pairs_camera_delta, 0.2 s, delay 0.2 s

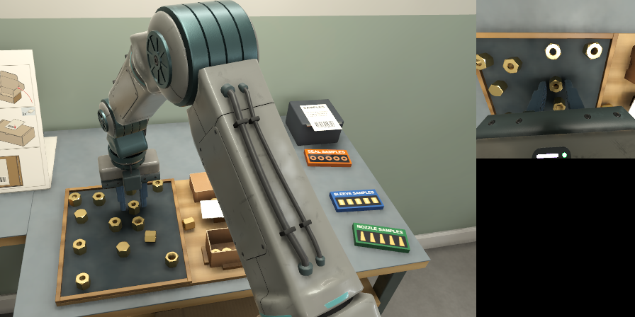R -220 91 898, -9 75 65, 94 -15 29, 31. Base. Camera 1509, 9 -76 -65

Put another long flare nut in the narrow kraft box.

position x=+0 y=+1 z=+1 rotation rx=+0.0 ry=+0.4 rz=+0.3 grip=-15 | base forward=+0 left=+0 turn_left=+0.0
